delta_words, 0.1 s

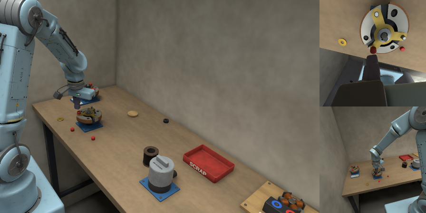R -305 527 971, 1 100 2, 95 0 -31, 0. Camera 633, 4 46 89, 100 -9 0

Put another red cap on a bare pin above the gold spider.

R left 16 up 6 near 23 tipaway 6 tipright 2 open 28
